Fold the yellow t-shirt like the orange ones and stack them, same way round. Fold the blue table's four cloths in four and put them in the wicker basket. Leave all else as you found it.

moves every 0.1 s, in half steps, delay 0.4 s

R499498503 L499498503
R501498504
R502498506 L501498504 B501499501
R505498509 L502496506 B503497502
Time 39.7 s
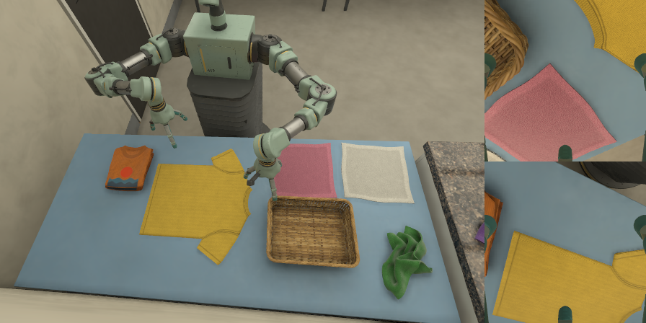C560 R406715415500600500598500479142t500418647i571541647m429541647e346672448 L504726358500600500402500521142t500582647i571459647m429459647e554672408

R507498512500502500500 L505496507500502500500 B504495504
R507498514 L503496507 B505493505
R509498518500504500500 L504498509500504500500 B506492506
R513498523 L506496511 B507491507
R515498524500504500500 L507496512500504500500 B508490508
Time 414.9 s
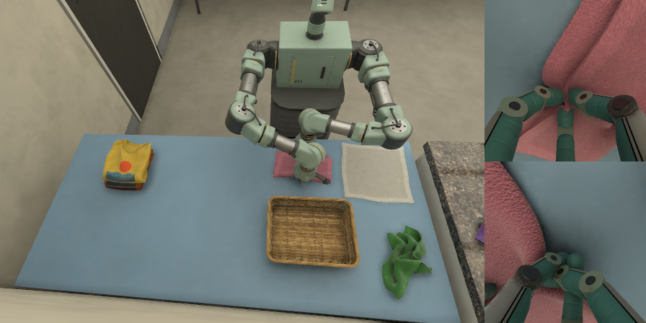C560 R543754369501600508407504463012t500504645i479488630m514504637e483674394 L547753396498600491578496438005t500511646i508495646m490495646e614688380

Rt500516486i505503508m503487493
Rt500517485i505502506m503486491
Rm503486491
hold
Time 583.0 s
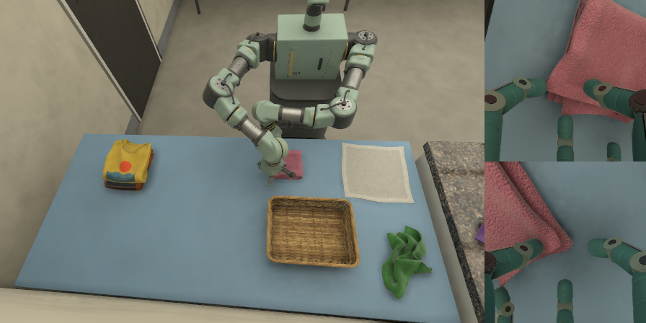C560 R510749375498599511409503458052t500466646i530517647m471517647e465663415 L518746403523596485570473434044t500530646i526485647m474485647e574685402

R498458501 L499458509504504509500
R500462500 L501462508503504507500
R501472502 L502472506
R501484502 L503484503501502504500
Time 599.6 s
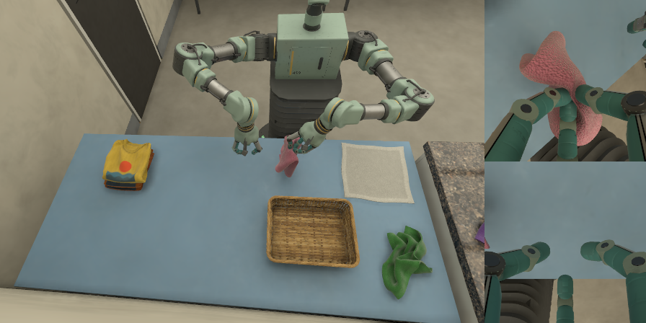C560 R487719389500600500418500557037t500474646i523513646m477513646e439647440 L533711383453588504412453508004t500520644i504502647m495501647e628671397

hold
hold
hold
hold
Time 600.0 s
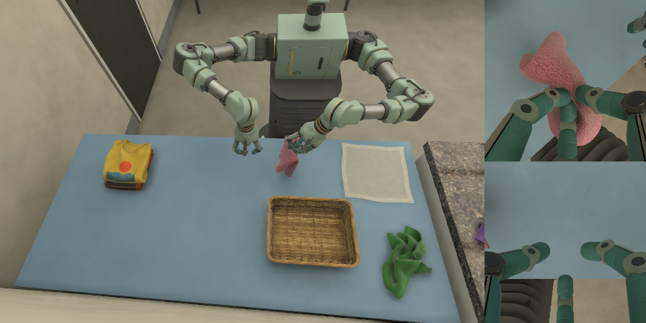C560 R487719389500600500418500557037t500474646i523513646m477513646e439647440 L533711383453588504412453508004t500520644i504502647m495501647e628671397

hold
hold
hold
hold
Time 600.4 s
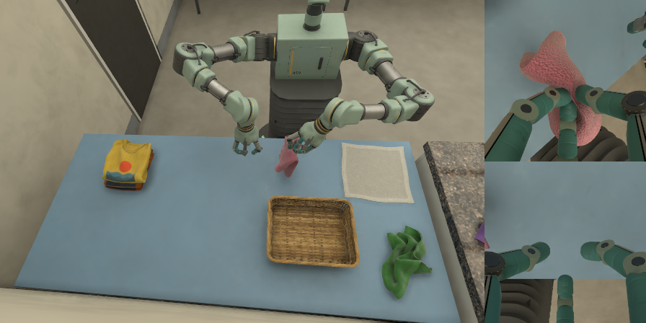C560 R487719389500600500418500557037t500474646i523513646m477513646e439647440 L533711383453588504412453508004t500520644i504502647m495501647e628671397

hold
B503500500
B513500500
B525500500
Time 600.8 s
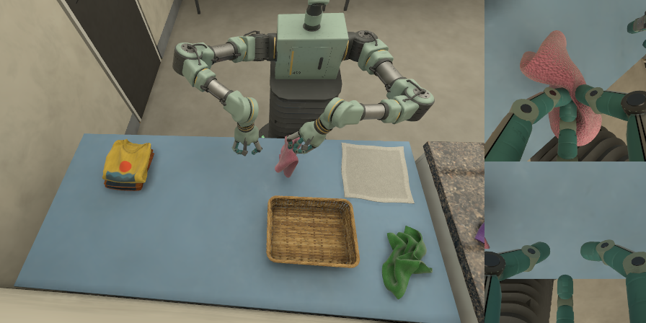C560 R487719389500600500418500557037t500474646i523513646m477513646e439647440 L533711383453588504412453508004t500520644i504502647m495501647e628671397

B532500500
B530500500
B521500500
hold
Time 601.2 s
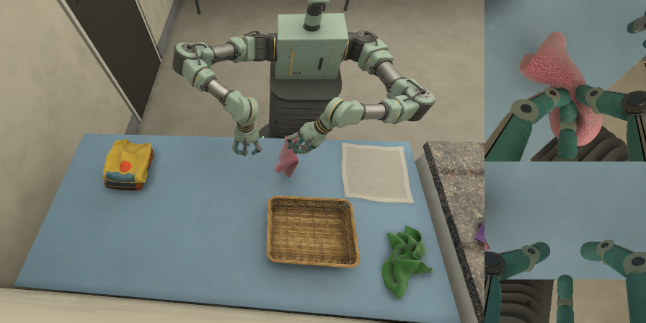C560 R487719388500600499418500557037t500474646i523513646m477513646e439647438 L533711381453588504412453508004t500520644i504502647m495501647e628671395

hold
hold
hold
hold
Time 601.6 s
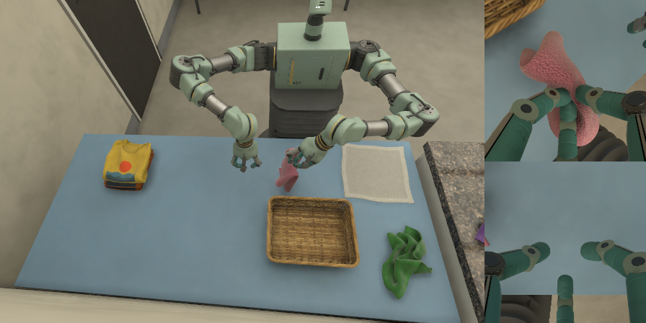C560 R486721374500600501418499557037t500474646i523513646m477513646e438647426 L531713367453588505412453508004t500520644i504502647m495501647e627672384

hold
hold
hold
hold
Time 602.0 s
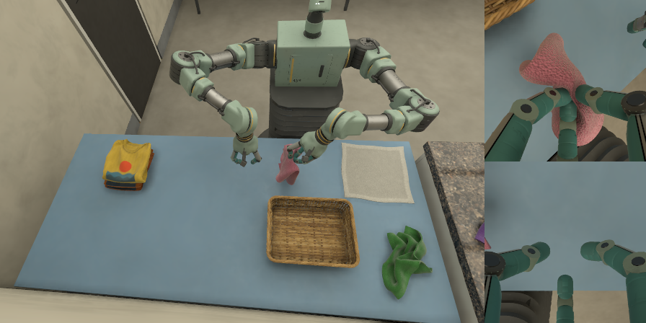C560 R486719378500600500418500557037t500474646i523513646m477513646e438647427 L532711371453588504412453508004t500520644i504502647m495501647e627671384

hold
hold
hold
hold
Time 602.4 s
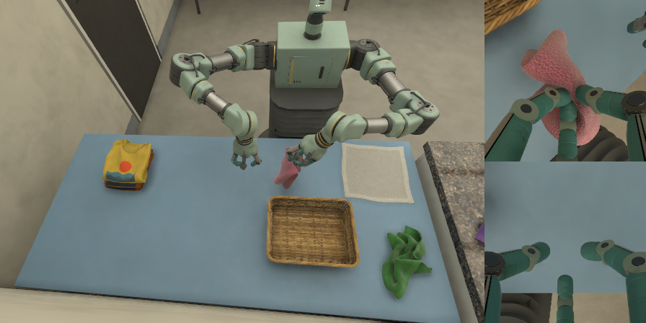C560 R486719376500600500418500557037t500474646i523513646m477513646e438647426 L532712369453588504412453508004t500520644i504502647m495501647e627671384

hold
hold
hold
hold
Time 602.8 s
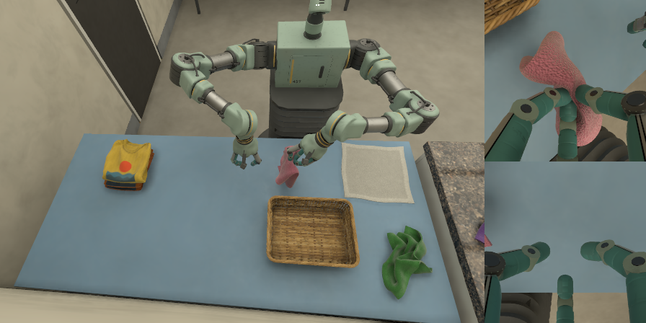C560 R486719376500600500418500557037t500474646i523513646m477513646e438647427 L532711369453588504412453508004t500520644i504502647m495501647e627671384

hold
hold
hold
hold
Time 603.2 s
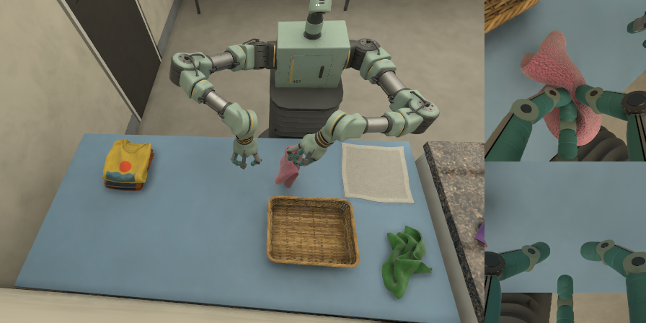C560 R486719377500600500418500557037t500474646i523513646m477513646e438647427 L532711370453588504412453508004t500520644i504502647m495501647e627671384

hold
hold
hold
hold
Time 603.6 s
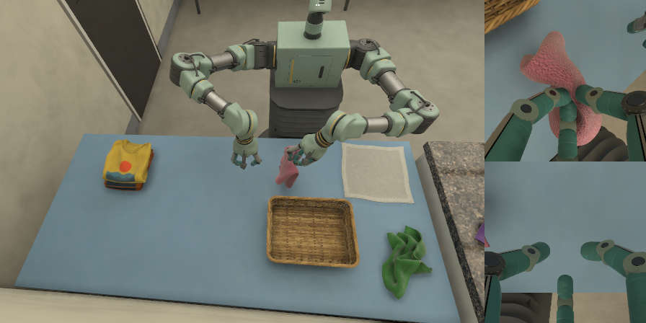C560 R486719376500600500418500557037t500474646i523513646m477513646e438647427 L532711370453588504412453508004t500520644i504502647m495501647e627671384

hold
hold
hold
hold
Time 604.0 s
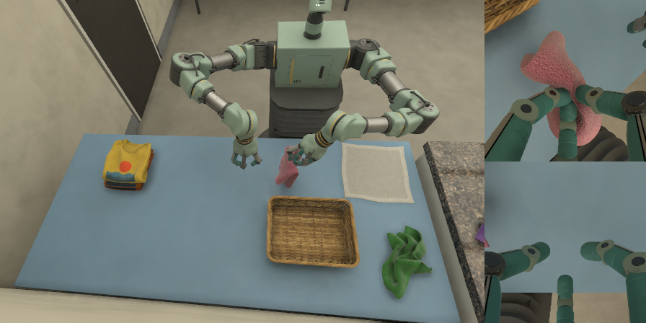C560 R486719376500600500418500557037t500474646i523513646m477513646e438647427 L532711370453588504412453508004t500520644i504502647m495501647e627671384

hold
hold
hold
hold
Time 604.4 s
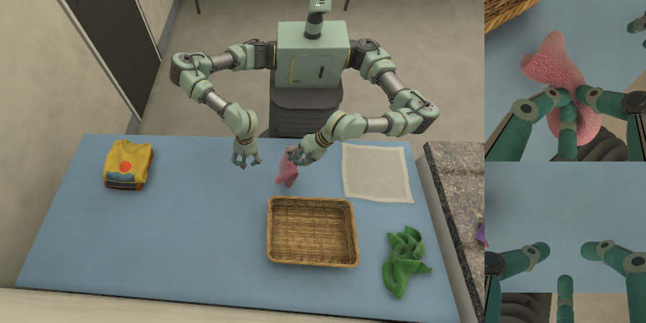C560 R486719376500600500418500557037t500474646i523513646m477513646e438647427 L532711370453588504412453508004t500520644i504502647m495501647e627671384

hold
hold
hold
hold
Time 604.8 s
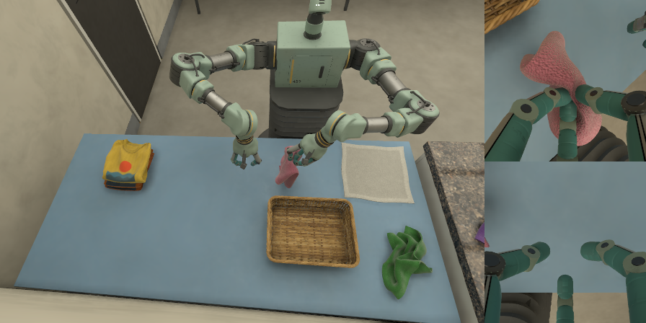C560 R486719376500600500418500557037t500474646i523513646m477513646e438647427 L532711370453588504412453508004t500520644i504502647m495501647e627671384

hold
hold
L503482501498500501500
L503466501
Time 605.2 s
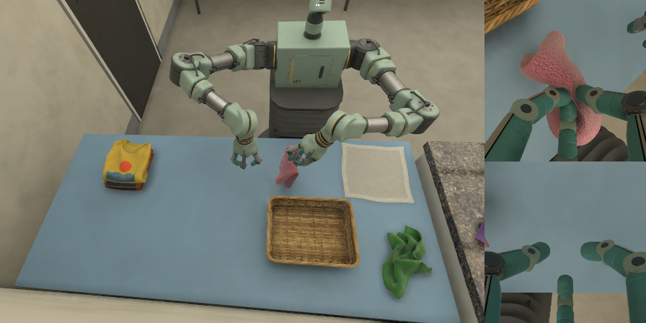C560 R486719376500600500418500557037t500474646i523513646m477513646e438647427 L532711370453588504412453508004t500520644i504502647m495501647e627671384

L499448498496498501500
L498440494494498500500
L496436489492498501500
L494436483492498501500
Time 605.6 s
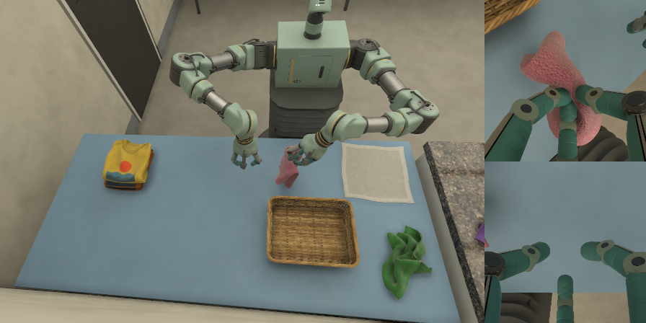C560 R486719376500600500418500557037t500474646i523513646m477513646e438647427 L532711369453588504412453508004t500520644i504502647m495501647e627671384

L492440478492498501500
L491446469492498501500
L486452456492498501500
L482456441492498501500
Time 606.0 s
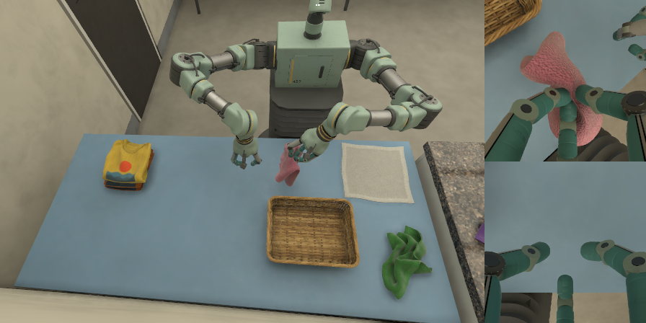C560 R486719376500600500418500557037t500474646i523513646m477513646e438647427 L531702368453588501412453509004t500520644i504502647m495501647e626666384

L475462428492498501500
L473468416492498501500
L470478409490498502500
L471486406490498502500
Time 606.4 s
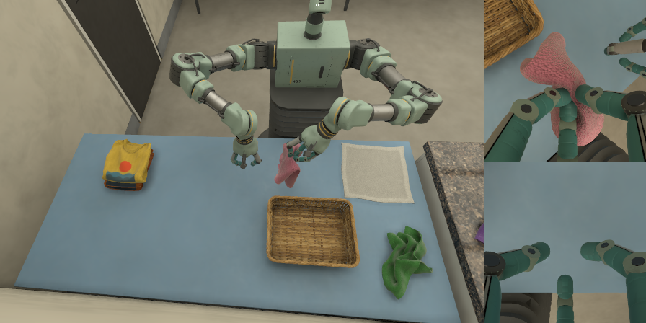C560 R486719376500600500418500557037t500474646i523513646m477513646e438647427 L529694363453588497412453510004t500520644i504502647m495501647e623660385

L470494404488496502500
L473500405488496502500
L472506408487496500500
L473512412487498500500
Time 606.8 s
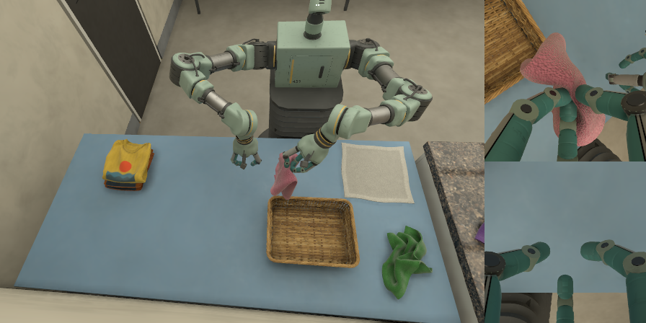C560 R486719376500600500418500557037t500474646i523513646m477513646e438647427 L524689349452588493412453511004t500520644i504502647m495501647e614656385

L474518424490498502500
L476526436492498501500
L479544450
L481558460
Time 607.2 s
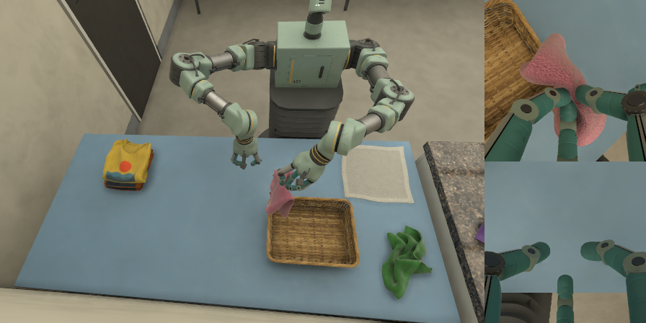C560 R486719376500600500418500557037t500474646i523513646m477513646e438647427 L519690333452587487412453512004t500520644i504502647m495501647e601656385

L486568473
L490568485
L494564496
L499558503
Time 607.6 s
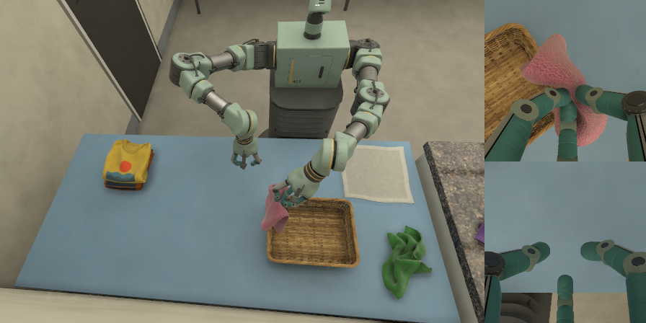C560 R486719376500600500418500557037t500474646i523513646m477513646e438647427 L514695322452586484412454514004t500520644i504502647m495501647e586659388

L500550506
L503542507
L503526507
hold
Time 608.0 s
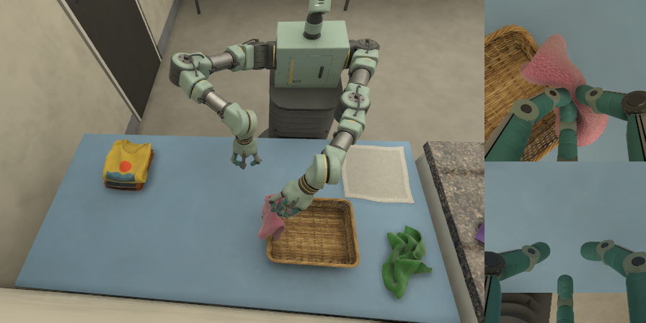C560 R486719376500600500418500557037t500474646i523513646m477513646e438647427 L512706318452586483412454514004t500520644i504502647m495501647e575665390

hold
hold
L505498507
hold
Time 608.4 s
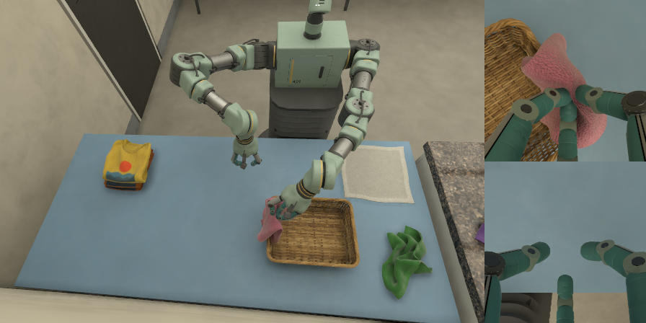C560 R486719376500600500418500557037t500474646i523513646m477513646e438647427 L511712318452586483412454514004t500520644i504502647m495501647e578670388

hold
hold
hold
hold
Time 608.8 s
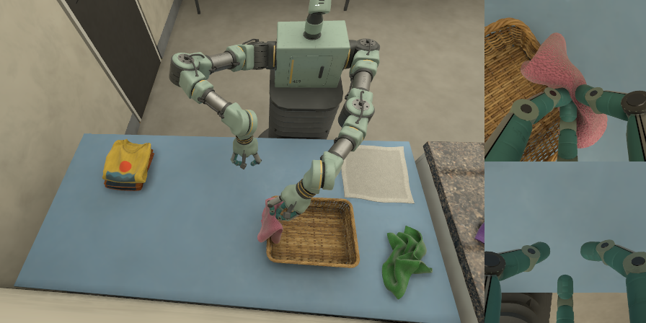C560 R486719376500600500418500557037t500474646i523513646m477513646e438647427 L511713318452586483412454514004t500520644i504502647m495501647e579670388

hold
hold
hold
hold
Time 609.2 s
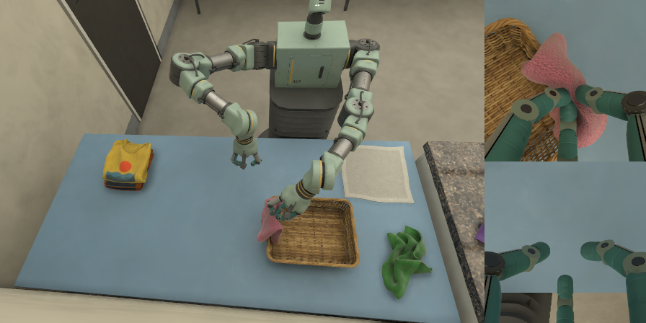C560 R486719376500600500418500557037t500474646i523513646m477513646e438647427 L511713318452586483412454514004t500520644i504502647m495501647e578670388

hold
hold
hold
hold
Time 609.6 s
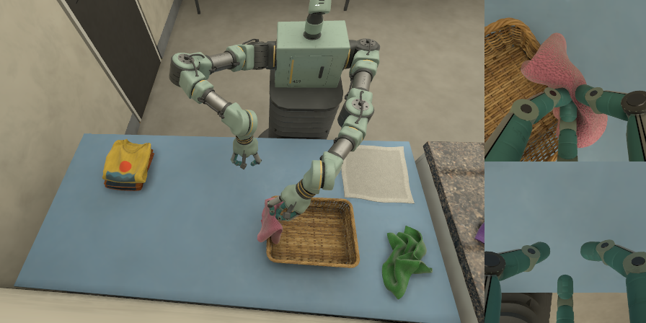C560 R486719376500600500418500557037t500474646i523513646m477513646e438647427 L511713318452586483412454514004t500520644i504502647m495501647e578670388

hold
hold
hold
hold
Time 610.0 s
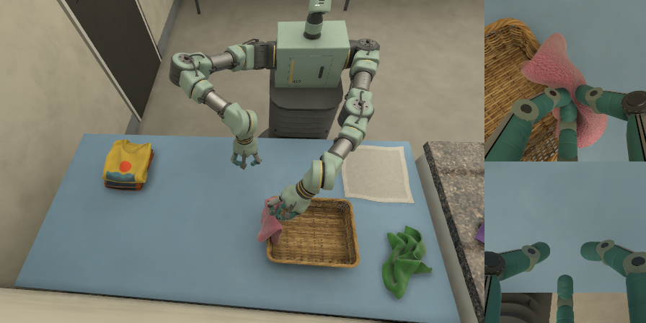C560 R486719376500600500418500557037t500474646i523513646m477513646e438647427 L511713318452586483412454514004t500520644i504502647m495501647e578670388

hold
hold
hold
L499508509
L497518510499500503500
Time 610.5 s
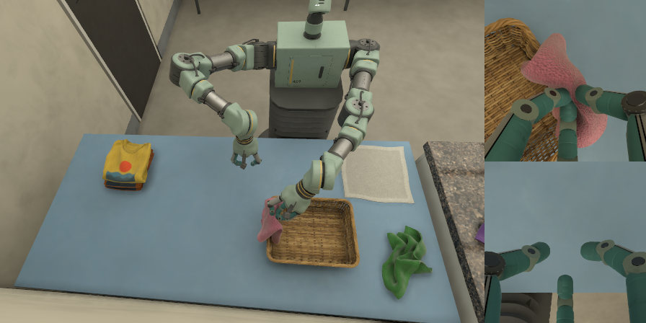C560 R486719376500600500418500557037t500474646i523513646m477513646e438647427 L511713318452586483412454514004t500520644i504502647m495501647e578670388

L502530510
L517534506
L536536504501500502500
L549536501503500501500
L559538499504500499500
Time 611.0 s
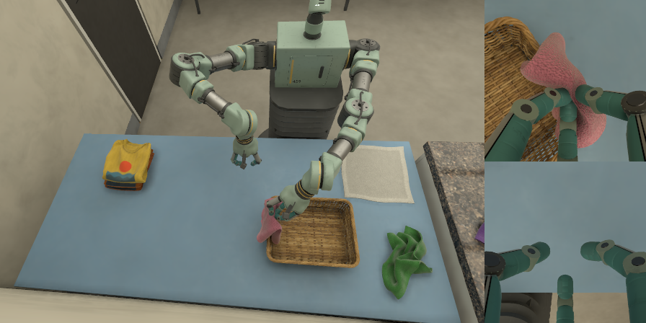C560 R486719376500600500418500557037t500474646i523513646m477513646e438647427 L510714319452586483413454514004t500520644i504502647m495501647e578671388

L563540498
L566544499503502497500
L566548499503502497500
L563554498504502494500
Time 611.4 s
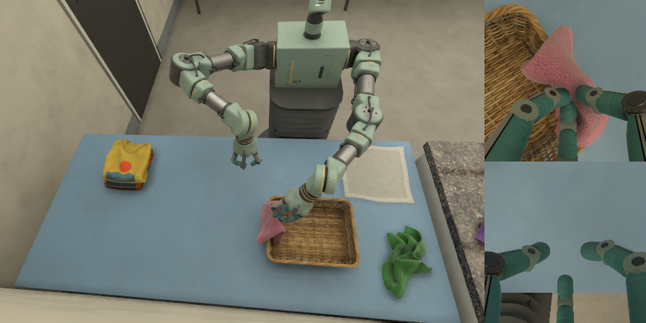C560 R486719376500600500418500557037t500474646i523513646m477513646e438647427 L515720318451586483413453513004t500520644i504502647m495501647e586675385

L561556498503500490500
L557556498502500489500
L555558499503498486500
L551556498503498484500
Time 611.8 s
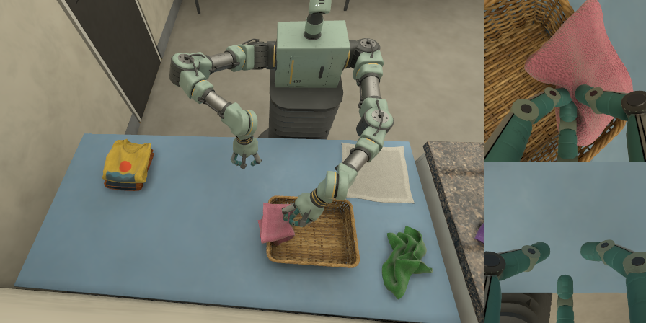C560 R486719376500600500418500557037t500474646i523513646m477513646e438647427 L525728317453587485412454513004t500520644i504502647m495501647e595679383

L546554498502498482500
L539548500501500480500
L530544501501500480500
L522536502499500481500
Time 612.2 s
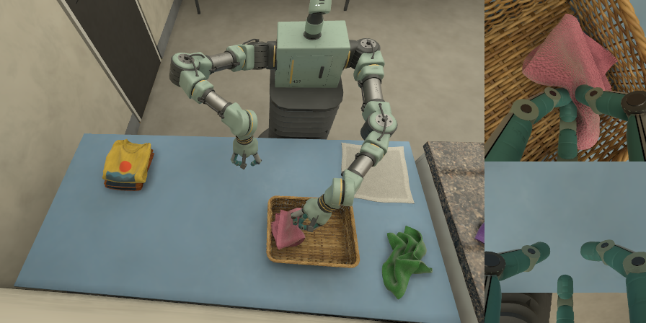C560 R486719376500600500418500557037t500474646i523513646m477513646e438647427 L534738316458590487409460512003t500520644i504502647m495501647e600683382

L516528503500498483500
L510516505
hold
L504500505499500498500
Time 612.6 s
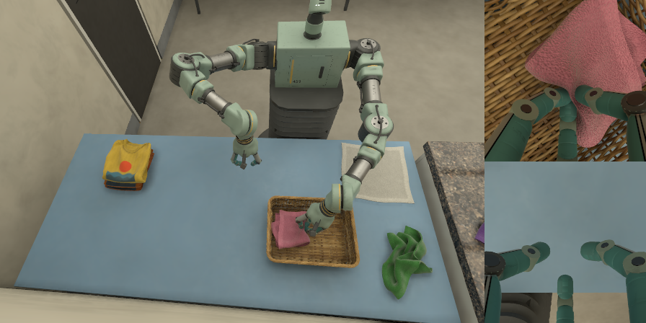C560 R486719376500600500418500557037t500474646i523513646m477513646e438647427 L540746315468594487406469511003t500519644i504501647m495501647e598685382

hold
L502498506
hold
hold
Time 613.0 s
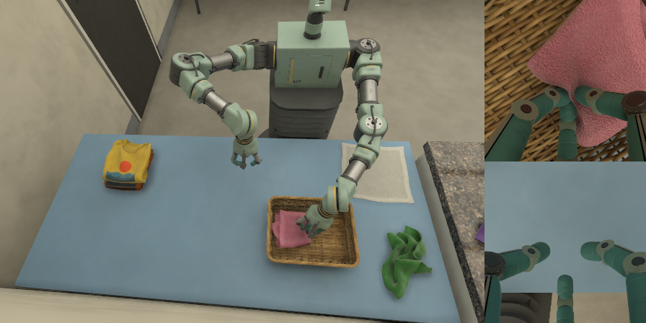C560 R486719376500600500418500557037t500474646i523513646m477513646e438647427 L541749315474596487404475511003t500519644i504501647m495501647e595686383

hold
hold
hold
L505496509
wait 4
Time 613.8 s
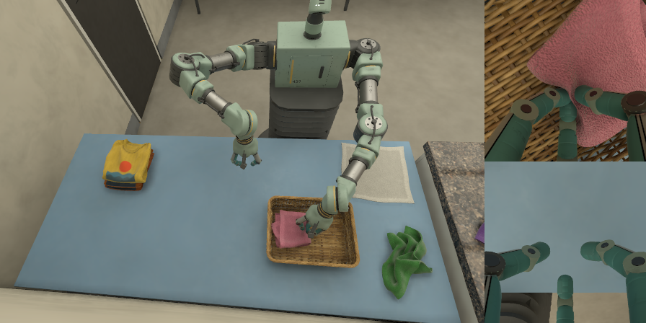C560 R486719376500600500418500557037t500474646i523513646m477513646e438647427 L541749315474596487404475511003t500519644i504501647m495501647e594686383

hold
L504498505t500478488i465517466m534516467
L504500505t500490496i485505486m515505486
L502500506t500505502i512490498m489490498
Lt500511503i522484500m480485500
L500500504t500513503i525484500m477485501
L500498504i518489502m484490502
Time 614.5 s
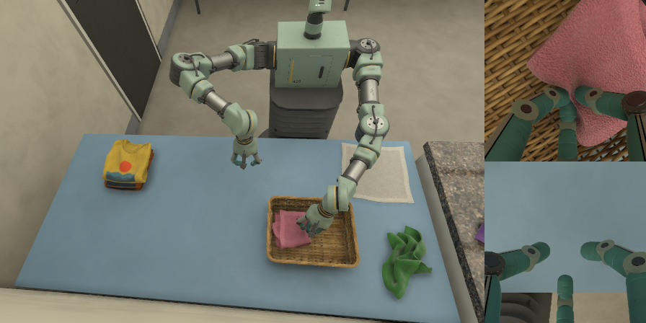C560 R486719376500600500418500557037t500474646i523513646m477513646e438647427 L542749315474596487404475511003t500519644i504501647m495501647e596686383

Lt500503501i507496501m494496501
Li500500501
Lt500495499i495503499m505503499
L502494506t500490497i488507496m512507496
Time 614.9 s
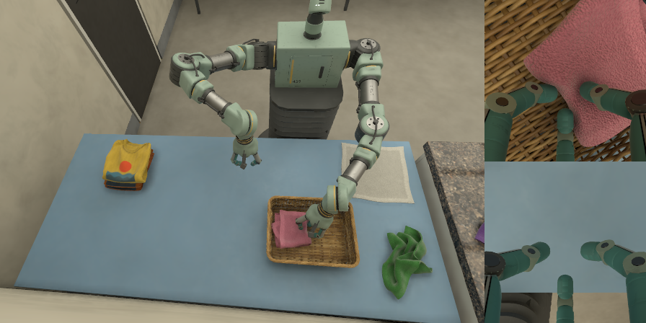C560 R486719376500600500418500557037t500474646i523513646m477513646e438647427 L541750315474596487404475511034t500528646i520489646m480488646e596686383

L504492505t500488496i486508495m514509495
L505490507t500493498i492504497m508505497
Lt500498500i498501500m502501500
Li502499502m498499502
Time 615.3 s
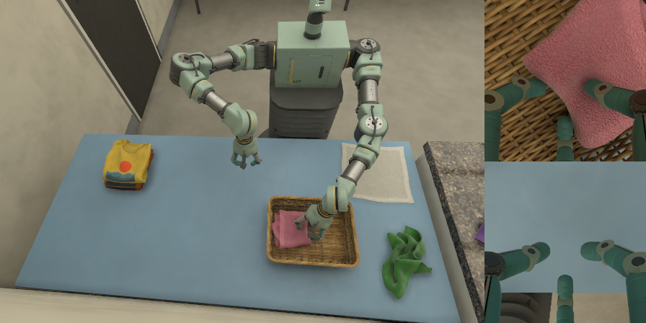C560 R486719376500600500418500557037t500474646i523513646m477513646e438647427 L541750315474596487404475511044t500530647i526485647m474485647e595687383

Lt500501501i503498502m497498502
Lt500501501i503498502m497498502
Lt500501501
Lt500501501i502499501m498499501
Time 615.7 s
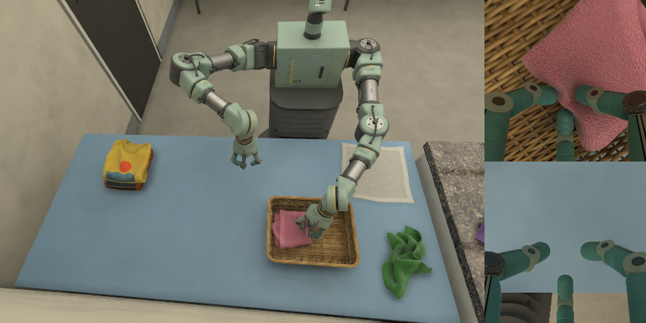C560 R486719376500600500418500557037t500474646i523513646m477513646e438647427 L541749316474596487404475511020t500520644i515491643m485492643e596686383

hold
L504488505499500498500t500501501i502499501m498499501
L508472505499500496500t500502501i503499501m497499501
L511452507498500494500t500504501i504498501m496498501
L516434509499498492500t500504500
L518420513500496489500
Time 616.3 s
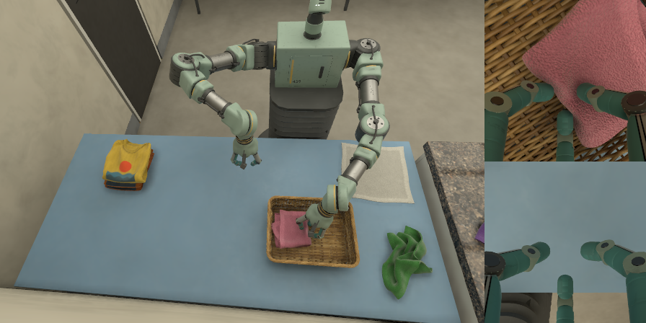C560 R486719376500600500418500557037t500474646i523513646m477513646e438647427 L541749316474596487404475511028t500522646i519489646m481489645e596686383

L520404518501490487500
L524398525501486485500m499499500
L528402534503480484500
L537412548504476483500
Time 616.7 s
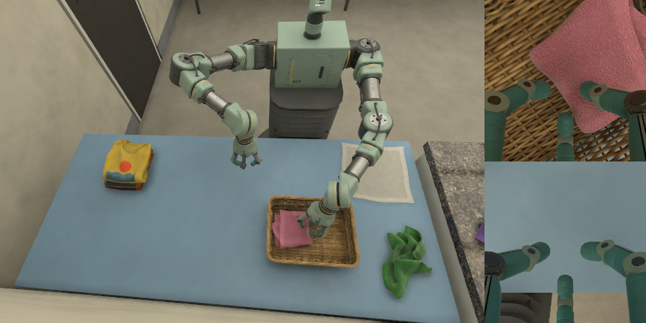C560 R486719376500600500418500557037t500474646i523513646m477513646e438647427 L543742316477596486403479511036t500526647i522487647m478487646e597682382

L549426567509472484500e550442507
L562440586513468484500
L571456599514466486500
L574470605515466488500
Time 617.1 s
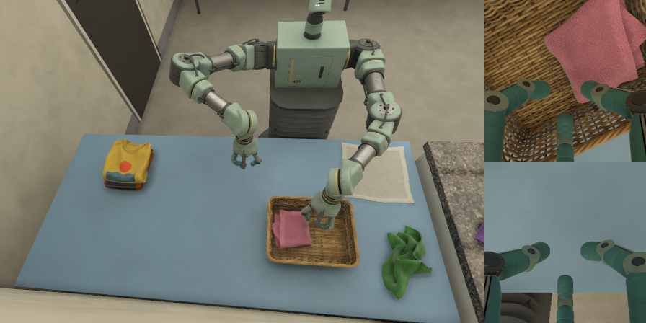C560 R486719376500600500418500557037t500474646i523513646m477513646e438647427 L547727319486598485401487503037t500527646i523487647m477487647e599671383

L572484606512468493500
L568492601512472498500
L562496596511474500500
L557498590511478500500
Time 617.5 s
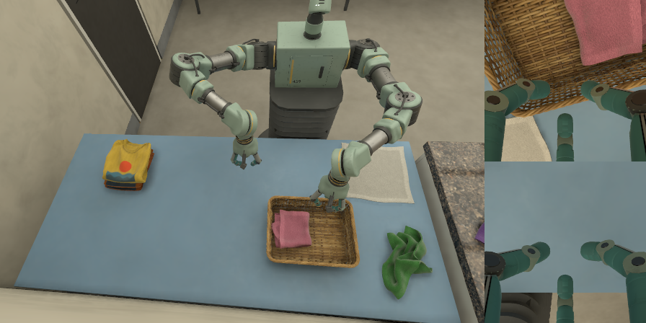C560 R486719376500600500418500557037t500474646i523513646m477513646e438647427 L556718332497599490401495485037t500527646i523487647m477486647e610661384

L551498584508480499500
L545498575508482499500
L537498565506484500500
L527498550504488500500
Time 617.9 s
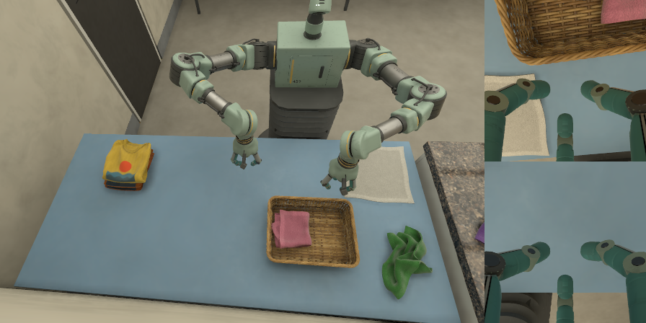C560 R486719376500600500418500557037t500474646i523513646m477513646e438647427 L567717347500600495405498470038t500527646i523487647m477486647e626657386

L516498530
hold
hold
hold
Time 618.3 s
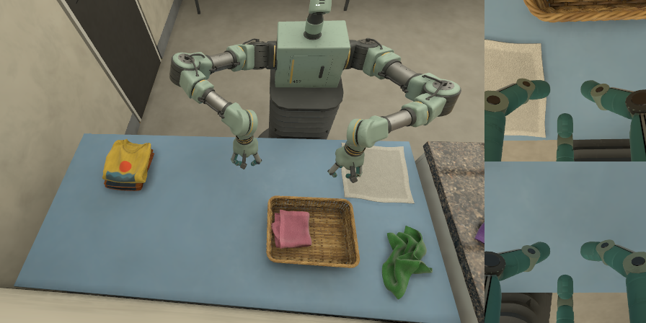C560 R486719376500600500418500557037t500474646i523513646m477513646e438647427 L574717359500600499408500460038t500527646i523487647m477486647e637657389

hold
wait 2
L500498500
hold
hold
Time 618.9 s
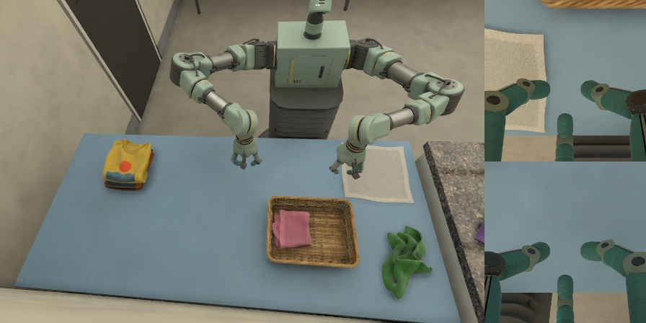C560 R486719376500600500418500557037t500474646i523513646m477513646e438647427 L575717362500600500409500458038t500527646i523487647m477486647e640657390

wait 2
B499502500
B496509500
B492520500
B488532499
L512496504 B484543499
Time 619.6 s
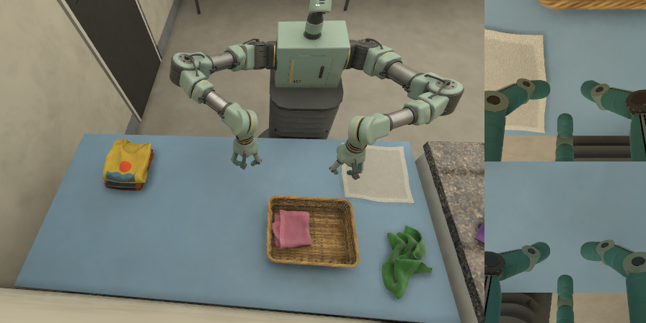C560 R486719376500600500418500557037t500474646i523513646m477513646e438647427 L575717361500600500409500458038t500527646i523487647m477486647e639657390

B481552499
B478558500
B476563499
B475566499
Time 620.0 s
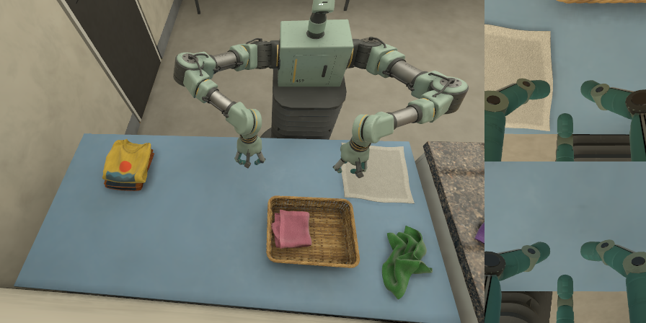C560 R492720378500600500418500558037t500474646i523513646m477513646e445647429 L580717363501600500409501459038t500527646i523487647m477486647e647657392

B475567499
B475566499
B475564499
B477560499
